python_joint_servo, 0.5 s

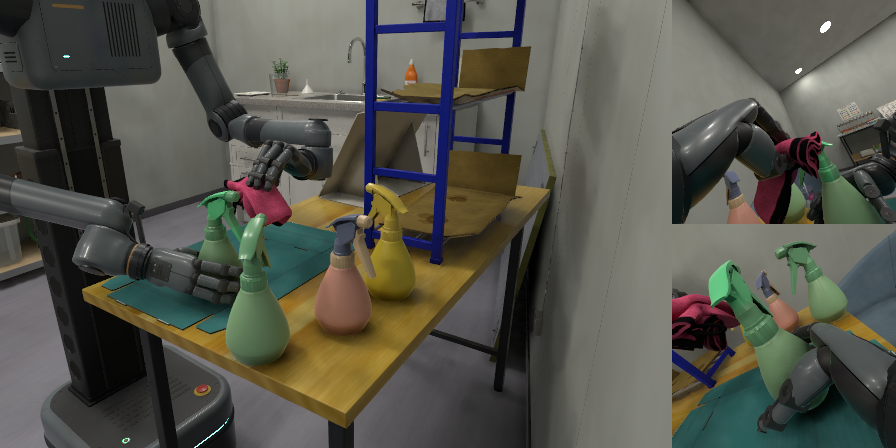R joints -4 24 -37 93 64 -2 30, 505 -29 45, 23 91 -35, 97 -24 1, 96, tips 17 -18 119, 30 111 120, 6 113 122, -19 112 118. L joints 7 18 -6 89 117 -67 -79, 516 43 194, 12 -89 -45, -27 40 -87, 6, tips 13 -27 123, 24 -48 124, 6 -51 126, -13 -49 121. Torso joints 729. Base. Camera 1148 -535 413, -58 75 -34, 79 61 -1
right.servo_j([-0.064, 0.422, -0.652, 1.629, 1.117, -0.042, 0.522])
right.gripper.move(0.096)
right.move_thumb(0.017, -0.018, 0.119)
right.move_index(0.030, 0.111, 0.120)
right.move_middle(0.006, 0.113, 0.122)
right.move_ring(-0.019, 0.112, 0.118)
left.servo_j([0.124, 0.313, -0.109, 1.557, 2.050, -1.165, -1.370])
left.gripper.move(0.006)
left.move_thumb(0.013, -0.027, 0.123)
left.move_index(0.024, -0.048, 0.124)
left.move_middle(0.006, -0.051, 0.126)
left.move_ring(-0.013, -0.049, 0.121)
torso.move(0.729)
base.move(0.000, 0.000, 0.000)

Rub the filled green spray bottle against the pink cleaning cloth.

right.gripper.move(0.086)
right.move_thumb(0.017, -0.003, 0.124)
right.move_index(0.028, 0.097, 0.125)
right.move_middle(0.006, 0.097, 0.125)
right.move_ring(-0.017, 0.096, 0.121)
left.gripper.move(0.000)
left.move_thumb(0.021, -0.063, 0.108)
left.move_index(0.022, -0.027, 0.113)
left.move_middle(0.006, -0.037, 0.118)
left.move_ring(-0.012, -0.048, 0.121)
